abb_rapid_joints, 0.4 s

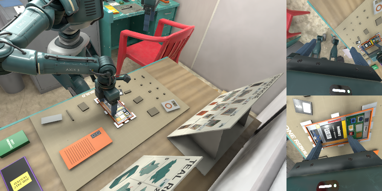R joints 57 86 -72 119 81 -79 -21, 342 -390 30, 0 0 -100, 82 -57 0, 85. L joints 111 6 -86 82 -70 98 -101, 413 -47 274, 0 0 -100, 0 -100 0, 110. Torso joints 403. Base. Camera 543 -834 614, -9 69 -72, 96 25 12
T_ROB_R: MoveAbsJ [57.5,85.6,-72.2,118.7,80.8,-78.7,-21.4], vmax, fine, tool0;
T_ROB_R: g_MoveTo 84.6;
T_ROB_L: MoveAbsJ [111.2,5.6,-86.3,82.4,-69.7,98.1,-100.9], vmax, fine, tool0;
T_ROB_L: g_MoveTo 110.0;
Set_torso [403.2];
Set_base [0.0,0.0,0.0];

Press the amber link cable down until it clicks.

T_ROB_R: MoveAbsJ [57.6,85.7,-71.9,118.9,81.4,-79.0,-21.2], vmax, fine, tool0;
T_ROB_R: g_MoveTo 83.4;
T_ROB_L: MoveAbsJ [111.3,5.5,-86.2,82.2,-69.6,98.3,-101.0], vmax, fine, tool0;
Set_torso [402.1];
Set_base [0.1,0.0,0.0];
